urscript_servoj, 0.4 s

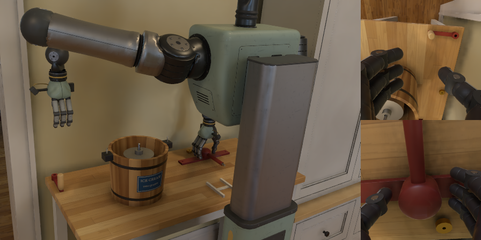R joints 78 37 -121 83 -50 -6 48, 512 -265 34, 1 0 -100, 0 100 0, 75, tips 0 -48 145, 23 45 147, 0 45 147, -23 45 147. L joints 119 65 -125 101 -80 9 -57, 490 435 315, 0 1 -100, 100 -1 -1, 45, tips 0 32 145, 23 -31 147, 0 -31 147, -23 -31 147. Torso joints 851. Base. Camera -790 783 806, 78 -53 -35, -54 -84 6
servoj([1.3544, 0.6400, -2.1189, 1.4509, -0.8677, -0.1061, 0.8294]) # right
rq_move(103) # right
set_thumb([0.000, -0.048, 0.145]) # right
set_index([0.023, 0.045, 0.147]) # right
set_middle([0.000, 0.045, 0.147]) # right
set_ring([-0.023, 0.045, 0.147]) # right
servoj([2.0751, 1.1311, -2.1822, 1.7695, -1.3937, 0.1628, -0.9955]) # left
rq_move(163) # left
set_thumb([0.000, 0.032, 0.145]) # left
set_index([0.023, -0.031, 0.147]) # left
set_middle([0.000, -0.031, 0.147]) # left
set_ring([-0.023, -0.031, 0.147]) # left
set_torso([0.851])
set_base([0.000, 0.000, 0.0000])

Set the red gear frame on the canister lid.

servoj([1.3540, 0.6409, -2.1191, 1.4517, -0.8676, -0.1059, 0.8292]) # right
rq_move(122) # right
set_thumb([0.000, -0.043, 0.145]) # right
set_index([0.023, 0.038, 0.147]) # right
set_middle([0.000, 0.040, 0.147]) # right
set_ring([-0.023, 0.040, 0.147]) # right
set_middle([0.000, -0.030, 0.146]) # left
set_ring([-0.023, -0.030, 0.147]) # left
set_base([0.000, 0.000, 0.0001])
